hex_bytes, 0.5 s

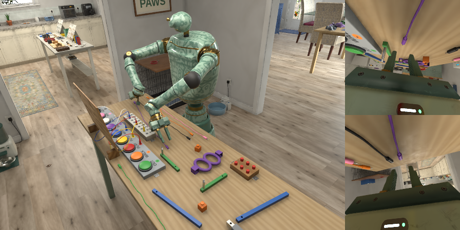R -354 783 1646, -36 63 69, -89 1 -46, 33. L -84 778 1061, 36 71 -61, 87 -2 49, 33. Base. Camera 836, -3 50 86, 100 6 0

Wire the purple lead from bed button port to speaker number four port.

9168068D58767F287CCCE9047E59178277FE82BC8D800800800
